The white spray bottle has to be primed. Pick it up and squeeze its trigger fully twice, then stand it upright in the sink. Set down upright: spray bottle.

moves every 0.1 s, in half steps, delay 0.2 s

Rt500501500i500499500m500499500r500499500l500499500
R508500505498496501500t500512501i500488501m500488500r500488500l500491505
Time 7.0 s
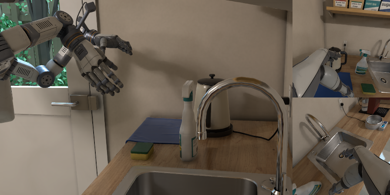C514 R477549514565568533516530406096t515488623i521606624m504606625r487607622l472604602e409521466 L467547633528566431405529489096t515512623i521394624m504394625r487393622l472396602e384570650

R519500511496490500500t500511501i500486501l500492504
R532500520491482501500t500513501i500488501m500488500r500489500
R542498528488476503500t500506500i500495500m500495500l501495502
R548496533486472504500t500504500m500495500r500495500l500497501
R555496538485468503500t500504500i500498500m500499500
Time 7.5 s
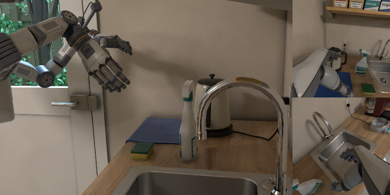C514 R483549518560571536527525407074t515503625i521590626m504592625r488593622l473593608e416525468 L467547633529566431405529489096t515512623i521394624m504394625r487393622l472396602e384570650

R560500538485468503500t500510500i500495500m500497500e586606552
R560502538485468503500t500501500i500500499m500499500e568578558
R557496540485468503500t500497500i500501500e551536550
R557498540485468503500t500495500i500503500e541516545
R559496540484468501500
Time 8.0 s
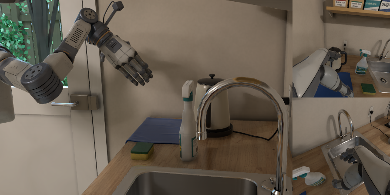C514 R498549529545579542553515417067t515507624i521588625m504589625r488590622l473588609e436545480 L467547632529566431405529489096t515512623i521394624m504394625r487393622l472396602e384570650

R559496540484466501500
R559498540485466503500
R561498539485468503500
R558496539485468503500
R558496539484468501500
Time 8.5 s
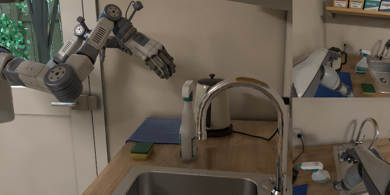C514 R513548540528586541576506435070t515505624i521589625m504589625r488590622l473588609e446547493 L467547632529566431405529489096t515512623i521394624m504394625r487393622l472396602e384570650

R554498536486470500500
R551498534487472501500
R543496530489476502500
R537496524491480501500
R532498520493484500500
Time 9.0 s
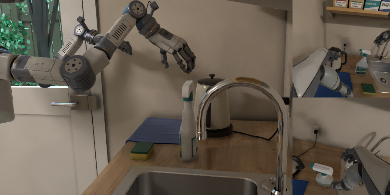C514 R526548549515592536591502458070t515505624i521589625m504589625r488590622l473588609e452543507 L467547633528566431405529489096t515512623i521394624m504394625r487393622l472396602e384570650

R527498516494486499500
R518500510497492499500
R508500505
R501498502499500498500
R500498500
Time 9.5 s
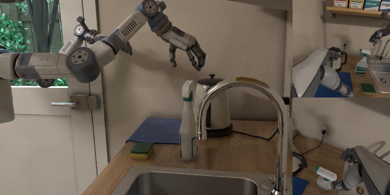C514 R532548553510594533595501468070t515505624i521589625m504589625r488590622l473588609e454539513 L467547633528566431405529489096t515512623i521394624m504394625r487393622l472396602e384570650

Rt500501500i500499500m500499500r500499500l499502500 Lt500499500i500501500m500501500r500501500l500501500
R501510502t500512500i500488500m500488500r500488500l499491500 L504504495497498499500t500489501i500511501m500512500r500512500l500509504
R501526509 L506508487492492498500t500491503i500506502m500505500r500508500l500505503
R503542515t500501500i500498500m500497500r500495500l500497499 L509512477486486497500t500493501i500506501m500504500r500504500l500501501
R504552517t500507499i500497499m500499499r500496500l500498499 L514516470482484495500i500501500m500501500r500503500l500503502
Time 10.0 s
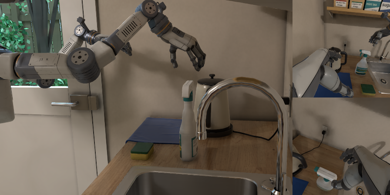C514 R532550554511594532595500468052t515513625i521580626m504580626r488581622l472581610e454540513 L467548631531564430405529486087t515504624i521402626m504402625r487402622l472402605e384572649

R504552517t500503500i500497500m500497500 L517520460478480495500t500488501i500507500m500504500e476540482
R504550514 L520522456475476495500t500499499i500502499m500505500e467538490
R503542515t500505500i500497500m500498500 L518524455475476495500t500495500i500501500m500502500e466536488
R501536513t501515497i500492499m500496499r500497500l500497500 L519526452472476494500t500487500i500506501m500505500e472536482
R502528511t500503500i500498500m500498500 L519524452472474494500t500503500i500499500m500501500e478534474
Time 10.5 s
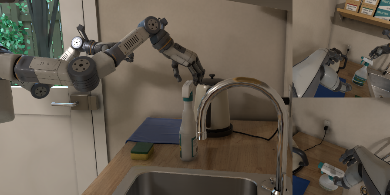C514 R533564558511594532595500468044t515518624i521576625m504577625r488577622l472579609e454547513 L473552621548548426412528462077t515497625i521406626m504405625r488405622l472405607e378582644

R502522506t501508499i500494500m500495500 L519524452472474494500t500507499e486534464
R502514503t499494501i500501500m500499500 L515516464480482494500i500496499m500498500e488516489
Ri500501500m500499500 L508508483e488486534
Rt499493501 Le488462563
R498500501t500497500 L499502503e487452565
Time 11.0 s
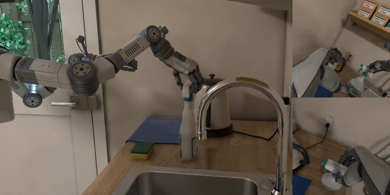C514 R534569559511594532595500468035t515522624i521572625m504573625r488574622l472576609e453549513 L477557610563531428422523442080t515500624i521406626m504406625r488405622l472405607e373587642

L498502501e490450561
Rt500501500 Le493450552
Rt500501500 Le496448545
Le497446540
Le498448534
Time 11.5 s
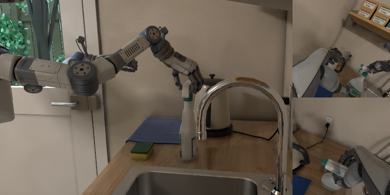C514 R534569560511594532595500468038t515520624i521573625m504573625r488574622l472576609e453549513 L477557611563531428422523442080t515501624i521406626m504406625r488405622l472405607e371574657

L500502500e501448531
Le500448526
L498500501499500503500e501450521
Le502450518
L500500500e505448516
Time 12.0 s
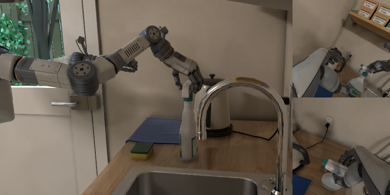C514 R534569560511594532595500468038t515520624i521573625m504573625r488574622l472576609e453549513 L477557611563531428422523442080t515501624i521406626m504406625r488405622l472405607e371563664

Rt500505500i500496500m500495500r500495500l500494500 L505508490494494499500e512484500
L514516470483484496500e525544472
Ri500496500m500495500r500495500l500494500 L521522451475478495500e533584448
Rt500504500i500496500m500495500r500494500l500495500 L522524450474474493500e533588433
Ri500496500m500495500r500494500l500495500 L521524451474474493500e532580424
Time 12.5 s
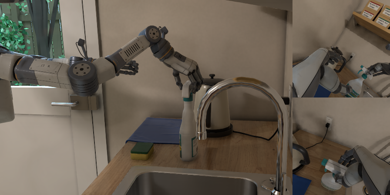C514 R533569560511594532595500468030t515524624i521570625m504569625r488570622l472571609e453549513 L479559606568524431427519434080t515501624i521406626m504406625r488405622l472405607e374558664

Rt500504500i500496500m500495500r500494500l500495500 L519522452474476493500e529572419
Rt500498500i500496500m500495500r500494500l500495500 L521520455475478495500e526558419
Rt500498500i500496500m500495500r500494500l500495500 L521518458478480495500e524544423
Ri500496500m500501500r500500499l500496500 L526514459483484496500e526528429
Ri500496500l501496500 L537508465491490497500e530508440
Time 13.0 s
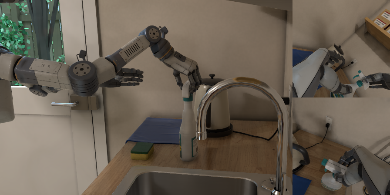C514 R534569560511594532595500468023t515524625i521563625m504562626r487561622l472562609e453549513 L486565593584503446446503416080t515501624i521406626m504406625r488405622l472405607e383581640

Ri500495500l501496500 L541504471
Rt501507499i500498499m500497499l500498500 L535502477498498501500
Rt501517496i500494497m500494498r500499500 L525500487
Rt502526492i499489495m500492497r500498500
Rt502525492i499486495 L502500499
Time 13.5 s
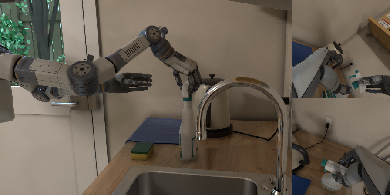C514 R534569560511594532595500468020t515526624i521561625m504562625r487562621l472558609e453549513 L495566586587500450450500413080t515501624i521406626m504406625r488405622l472405607e390581628

Ri499485495m500492497r500497499
hold
R502492499
R500480500
R498462501e505488511
R497440502
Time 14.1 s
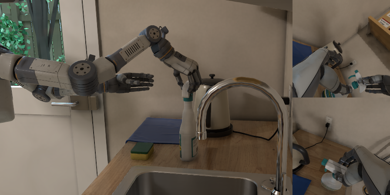C514 R534568559510594532595501468019t515527624i521561625m503561625r487561621l472558609e453548514 L496566586587500450450500413080t515501624i521406626m504406625r488405622l472405607e390581628

R482432509502504499500
R459440522500508500500
R442462532500512500500
R436480537500514500500
R437492538500514500500e499502503
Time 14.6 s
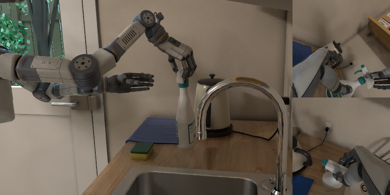C514 R527555564513594532593500463019t514527624i521561625m503561625r487561621l472558609e454545516 L496566586587500450450500413080t515501624i521406626m504406625r488405622l472405607e390581628

R442496535500514500500e500492500
R451496527501512502500e501478494
R457494523501510502500e502480499
R464494518501508502500e501484502
R470494517500506500500e501484502
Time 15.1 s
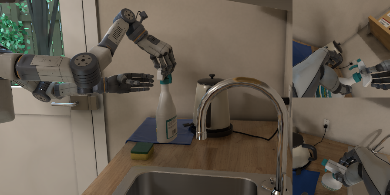C514 R512555572517594530588500452019t515527624i521561625m503561625r487561621l472558609e455542516 L496566586587500450450500413080t515501624i521406626m504406625r488405622l472405607e390581628

R480496510
hold
hold
hold
L513498494t500496500m500501500r500503500l501502501e513482501
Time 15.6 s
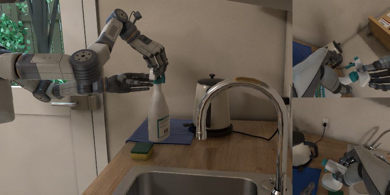C514 R508555575518594530586500450019t515527624i521561625m503561625r487561621l472558609e455541516 L496566586587500450450500413080t515501624i521406626m504406625r488405622l472405607e390581628

R497494499 L527498490500502500500t500489501i500504501m500502500e527466497
L536498486t500496501i500501500m500501500e531462489
L540498484t500490500i500506500m500503500r500501500e532466479
L536498482t500504499i500501499m500502500e525476469
L529498482t500502499i500503499m500504500r500503500l500502501e516490466
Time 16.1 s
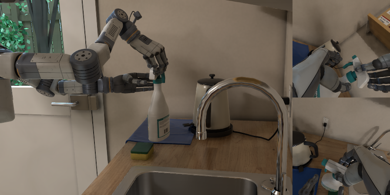C514 R508555575518594530586500450019t515527624i521561625m503561625r487561621l472558609e455541516 L503565583586500449449500414070t515493625i521409626m504407625r488408622l473407608e397573625

L522498486i500501500e510496467
L517498489t500496500i500505500m500505500r500505500l500504501e507498474
L509500492m500505500r500505500l500505501
L500500493t500495500m500501500r500506500l500506500
L495498496t501485499i500508500m500503499r500506500l500505500
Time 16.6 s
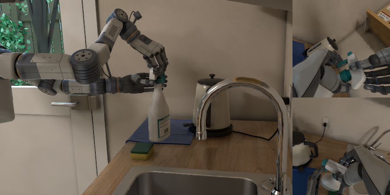C514 R508555575518594530586500450019t515527624i521561625m503561625r487561621l472558609e455541516 L509565580586500449449500414065t515493624i521413625m504413625r488412622l473411609e400572619

L494498494t501473496i500514499m500506499
L494500494t502468494i500519499m500508499
L494500494t502472494i499520498m500507499
Lt502473493i499525496m500510499r500506500l500506500
Rt501525491m501493497 Lt503479495i499523497r500507500l500508500
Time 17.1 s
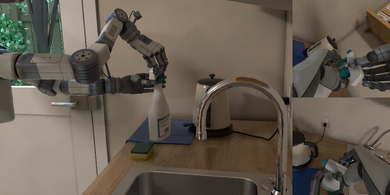C514 R508555575518594530587500450019t515527624i521561625m503561625r487561621l472558609e455541516 L508566578586500449449499414045t515478624i521416625m504420624r488419622l473416609e399572617

Lt503479494i499526496m500507499r500507500
Lt503475493i500526496m500506499
Lt503473492
Lt503472492
hold
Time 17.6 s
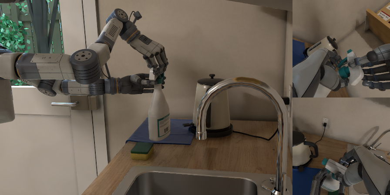C514 R508555575517594530586500450018t515527624i521561625m504561625r487561621l472558609e455541516 L508566578586500449449499414043t515479624i521418625m504424624r488427622l473424609e399572617

hold
hold
hold
L496496498
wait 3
L498498501t501486497i499513499m500502500
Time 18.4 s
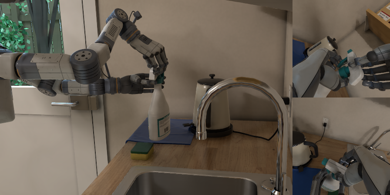C514 R508555575518594530586500450018t515527624i521561625m504561625r487561621l472558609e455541516 L508565578586500449449499414043t515479624i521418626m504424624r488427622l473424609e399572617

L500498504t501500500i500501500m500501500
L502498506t500502500i500498500m500498500r500498500l500498500
L502498506
L499498503t500498499i500499500m500501499r500496500l500496500
L499498503t500500499i500498500m501501499r500494500l500494500
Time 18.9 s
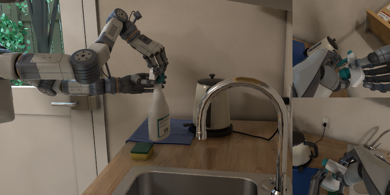C514 R508555575518594530586500450018t515527624i521561625m504561625r487561621l472558609e455541516 L509565579586500449449499414056t515487624i521414626m503417625r488425622l473423609e400572618

L499498503t500508500i500491500m501494500r500487500l500488500
Lt500509500i500491500m501494500
Li500497499m501494500
Lt500502500i500505500m500499500
Lt500499500i500507500m500502500
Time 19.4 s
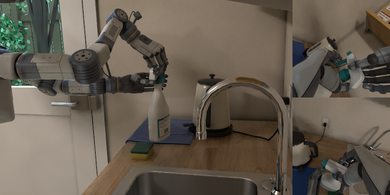C514 R508555575517594530586500450019t515527624i521561625m504561625r487561621l472558609e455541516 L509565579586500449449500414072t515495624i521405626m504411625r488413622l472410609e400572618

L501500502t500495500i500506500m500505500r500503500l500503500
L500500500i500504500m500505500
L497498495t500494500i500505500m500505500r500505500l500504500
L494500494t500495500i500505500m500505500r500505500l500504500
L494500494t500495500i499500500m500500501r500505500l500505500
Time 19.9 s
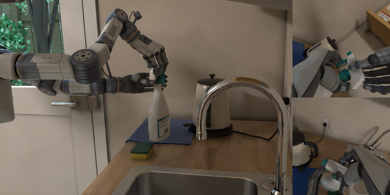C514 R508555575517594530586500450019t514527624i521561625m504561625r487561621l472558609e455541516 L509565579586500449449500414062t515491624i521413625m504415625r488415622l473414609e400572618

L495498492t500500501l500503500
L495498492t501488499i500507500m500504499
L496498493t501476496i500515499m500508498e502494503
Lt502468493i500521499m500512498
Li500520498
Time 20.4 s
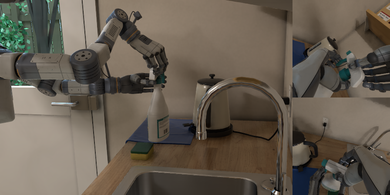C514 R508555575517594529586500450019t514527624i521561625m504561625r487561621l472558609e455541516 L508565578586500449449499414057t515486624i521412625m504415626r488420622l473418609e399573617

Lt502472493i500524497m500511499r500505500l500504500
Lt504474492i499525496m500510498r500506500l500506500
Lt504473492i499525496r500506500
Lm501508498l500503500
hold
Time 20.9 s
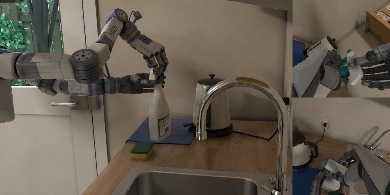C514 R508555575518594530586500450019t515527624i521561625m504561625r487561621l472558609e455540516 L508565578586500449449499414043t515478624i521416625m503423625r488425622l473424609e400572618

hold
L499498503t503478494i500518498m500506499
L500498504t501492499i500506500m500502500
L502498506t500501500i500499500m500499500r500499500l500499500
L503500508
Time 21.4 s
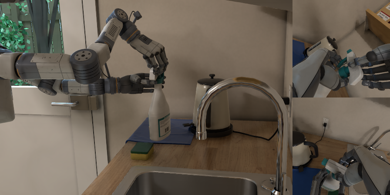C514 R508555575518594530587500450019t515527624i521561625m504561625r487561621l472558609e455540516 L508565578586500449449499414044t515479624i521417625m504423625r488427622l473425609e400572618

L502500503t500499500i499498500m500500499r500496500l500496500
L501498502t500497499i499499500m500501499r500496500l500496500
Lt500507500i500491500m500495500r500486500l500488500
Lt501509500i500490500m501494500l500488499
Lt501509500i500494500m501494500
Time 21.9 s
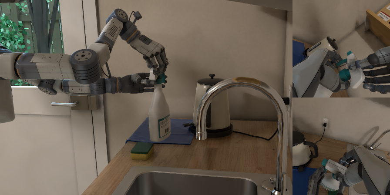C514 R508555575518594530586500450019t514527624i521561625m504561625r487561621l472558609e455541516 L509565579586500449449500414060t514488624i521412625m503415625r488423622l473420609e400571618

L497500502t501508500i500497500m501493500r500493500l500493498
L483500511t500512500i500493500m500490500r500488500l500489496
L465500520i500496500r500489500e483508544
L448500531e476506566
R498494497 L438498537e463520564
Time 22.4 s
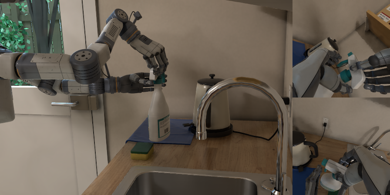C514 R508555575517594530587500450019t514527624i521561625m504561625r487561621l472558609e455541516 L505565582586500449449499414091t515506625i521398625m504401625r488402622l473402606e398573623

R499494484 L432492539e450538551
R499494465e494488466 L434484538e443546537
R498496444e487488447 L441478533e450538530
R498496430 L450476530e462520529
R498498416 L460478523
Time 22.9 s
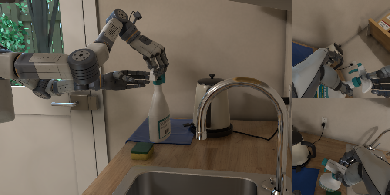C514 R508555570518594530586500450019t514527624i521561625m504561625r487561621l472558609e454540512 L490563591586501449449499414093t515507625i521399626m504400625r488400622l473401605e389579634

R499498403 L469482518
R498498397 L482492509
R498498394
R498498394
R498498394
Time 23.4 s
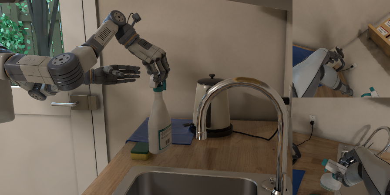C514 R508556542518594530587500450019t514527624i521561625m504561625r487561621l472558609e443539488 L482559596586500449449500414093t515507625i521399626m504400625r488400622l473401605e382582640

R497496392 L497498499
R498496394
R499500396
R499508396
R498532408
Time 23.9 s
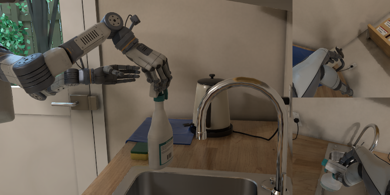C514 R508557517517594530587500450019t514527624i521561625m504561625r487561621l472558609e430537474 L482559595586500449449500414093t515507625i521399626m504400625r488400622l473401605e382582640

R498558427
R500580460
R501592483
R499596498
R498592501500500500500
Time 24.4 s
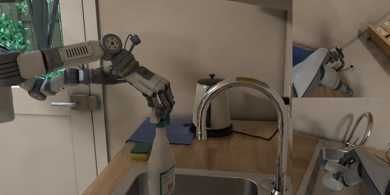C514 R508576498517594530587500450019t514527624i521561625m504561625r487561621l472558609e416532466 L482559595586500449449500414093t515507625i521399626m504400625r488400622l473401605e382582640

R498588501
R500578500
R499566498
R497556499
R498544501
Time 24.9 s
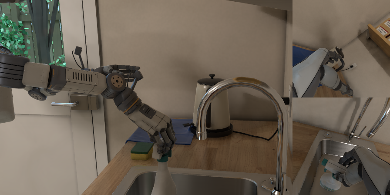C514 R508598498517594530587500450019t514527624i521561625m504561625r487561621l472558609e418533467 L482559595586500449449500414093t515507625i521399626m504400625r488400622l473401605e382582640

R498536501
R498526501t503524492m500492497
R499516498
R499506498
hold
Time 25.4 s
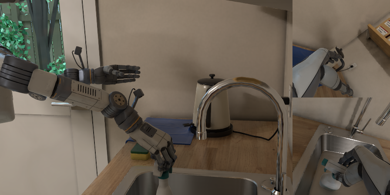C514 R508610498517594530587500450019t515527624i521561625m504561625r487561621l472558609e422536469 L482559595586500449449500414093t515507625i521399626m504400625r488400622l473401605e382582640

hold
hold
hold
R498492501 L499500503
hold
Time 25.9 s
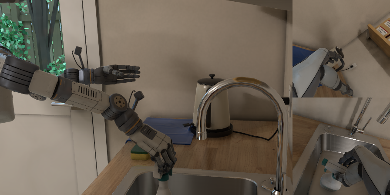C514 R508611498517594530587500450019t515527624i521561625m503561625r487561621l472558609e422537469 L482559595586500449449500414093t515507625i521399626m504400625r488400622l473401605e382582640

hold
hold
R498496501
R498498501
R497500499
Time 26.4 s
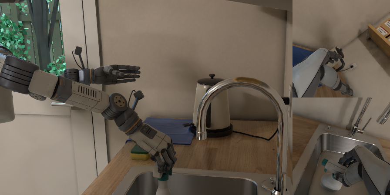C514 R508610498517594530587500450019t515527624i521561625m503561625r487561621l472558609e422536469 L482559596586500449449500414093t515507625i521399626m504400625r488400622l473401605e382582640

R499500498
hold
hold
R498504501t501519494i500489496m501494497 L500500500
Rt500506499i500496499m500498499r500499500
R497502499t500499500i500501500m500501500r500501500l500501500
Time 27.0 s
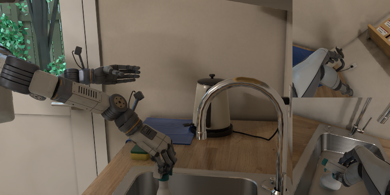C514 R508611498517594530587500450018t515527624i521561625m503561625r487561621l472558609e422537469 L482559596586500449449500414093t515507625i521399626m504400625r488400622l473401605e382582640

Rt500497500i500503500m500503500r500504500l500504500
Rt500496499i500505500m500505500r500505500l500506500
Rt500491500i500513500m500512500r500511500l500515500
Rt500492500i500510500m500510500
R500500500t500496500l500510500
